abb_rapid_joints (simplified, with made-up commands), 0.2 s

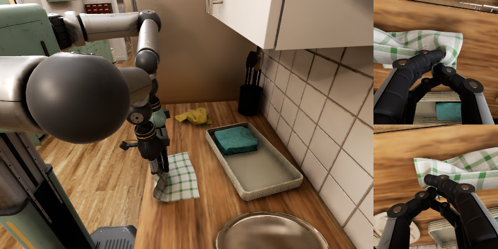R joints 92 20 -109 117 -71 -15 97, 426 -47 1035, 13 4 -99, 1 100 4, 0, tips 0 -7 144, 23 -7 143, 0 9 149, -23 -5 144. L joints 91 30 -109 122 -72 -15 93, 423 100 1037, 12 -4 -99, -5 100 -5, 0, tips 0 6 144, 23 2 144, 0 -12 148, -23 6 143. Torso joints 916. Base. Camera 524 -529 1524, 0 84 -55, 100 -3 -4
T_ROB_R: MoveAbsJ [92.1,19.9,-109.5,117.3,-70.7,-14.7,96.6], v10, fine, tool0;
T_ROB_R: g_MoveTo 0.0;
T_ROB_R: Set_thumb [0.0,-6.6,143.9];
T_ROB_R: Set_index [23.0,-6.9,143.2];
T_ROB_R: Set_middle [0.0,8.6,149.4];
T_ROB_R: Set_ring [-23.0,-5.3,143.7];
T_ROB_L: MoveAbsJ [91.4,29.8,-108.6,121.8,-71.6,-15.2,93.1], v10, fine, tool0;
T_ROB_L: g_MoveTo 0.0;
T_ROB_L: Set_thumb [0.0,5.6,143.7];
T_ROB_L: Set_index [23.0,2.0,144.4];
T_ROB_L: Set_middle [0.0,-11.7,148.2];
T_ROB_L: Set_ring [-23.0,5.8,142.6];
Set_torso [915.7];
Set_base [0.0,0.0,0.0];

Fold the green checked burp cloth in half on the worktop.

T_ROB_R: MoveAbsJ [91.9,19.5,-109.7,117.1,-70.9,-14.8,96.4], v10, fine, tool0;
T_ROB_R: Set_thumb [0.0,3.2,138.9];
T_ROB_R: Set_index [23.0,-6.3,144.0];
T_ROB_R: Set_middle [0.0,-7.4,142.9];
T_ROB_R: Set_ring [-23.0,-6.0,143.2];
T_ROB_L: MoveAbsJ [91.0,29.5,-108.8,122.0,-71.6,-15.8,93.5], v10, fine, tool0;
T_ROB_L: Set_thumb [0.0,-6.9,136.9];
T_ROB_L: Set_index [23.0,4.0,142.7];
T_ROB_L: Set_middle [0.0,3.0,142.3];
T_ROB_L: Set_ring [-23.0,5.8,142.7];
